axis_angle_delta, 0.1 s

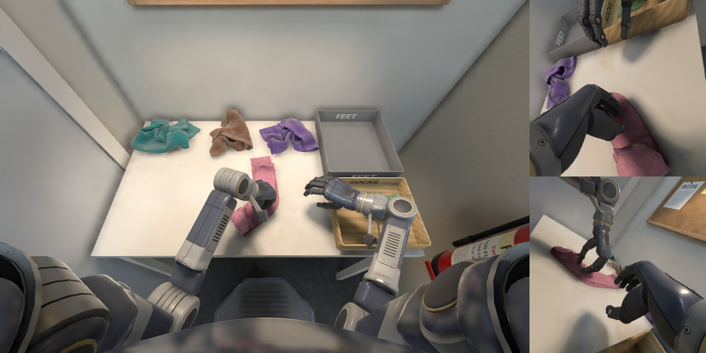R 406 -159 883, 29 50 -82, 42 70 57, 45, tips 15 16 124, 21 77 125, 4 77 125, -12 77 121, -28 79 109. L 396 9 832, -11 14 -98, -57 80 18, 16, tips 15 -31 125, 21 -62 125, 4 -62 126, -12 -63 121, -28 -65 109. Base. Head 0 58. Camera 101 -1 1508, 53 0 -85, 0 -100 0

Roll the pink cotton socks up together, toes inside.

right position: 0.0 0.0 0.0; gripper: 4.5; thumb: 0.0 0.0 0.0; index: -0.1 0.0 0.1; middle: 0.0 0.0 0.0; ring: 0.0 0.0 0.0; little: 0.0 0.0 0.0
left position: 0.5 -0.5 0.9; rotation: -0.82 -0.57 0.00 4.3; gripper: 1.6; thumb: 0.0 0.0 0.0; index: 0.0 0.0 0.0; middle: 0.0 0.1 0.0; ring: 0.0 0.0 0.0; little: 0.0 0.0 0.0
base: 0.0 0.0 0.0
